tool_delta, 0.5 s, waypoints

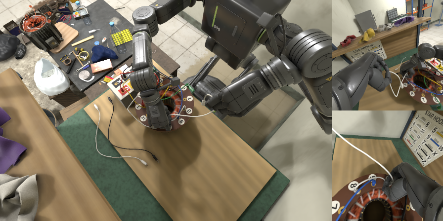R -3 663 212, 31 95 9, 8 7 -99, 0, tips 24 42 106, 19 51 108, 7 45 63, -11 43 56, -22 42 51. L 114 416 192, -37 91 17, 73 17 66, 0, tips 18 -39 107, 19 -52 108, 7 -45 63, -10 -43 56, -22 -42 51. Base. Camera 832, -2 93 37, 100 2 0

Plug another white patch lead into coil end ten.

R494500499499500501520t491479499i498519500m499499512r500498506l501498507 L500499500t503482487i504517488m500500501r500500500l500500500 B500500499
